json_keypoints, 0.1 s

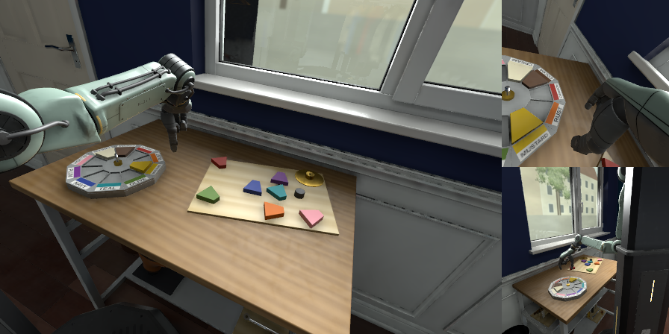R 341 374 90, -1 0 -100, 8 100 0, 45, tips 19 12 148, 20 99 150, 8 53 89, -14 48 80. Camera 295 -327 440, 37 76 -54, 92 -37 10
{"arm": {"points": [341.6, 373.2, 209.9, 338.4, 341.1, 89.9, 343.5, 405.9, 90.0], "thumb": [19.0, 12.0, 148.2], "index": [19.8, 99.5, 150.0], "middle": [8.1, 52.8, 89.2], "ring": [-13.8, 48.2, 79.7]}}

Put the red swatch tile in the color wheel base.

{"arm": {"points": [388.6, 356.4, 209.8, 386.8, 323.6, 90.0, 390.6, 388.4, 89.7], "thumb": [18.9, 12.2, 148.2], "index": [19.8, 99.7, 150.0], "middle": [8.1, 52.8, 89.3], "ring": [-13.7, 48.2, 79.9]}}
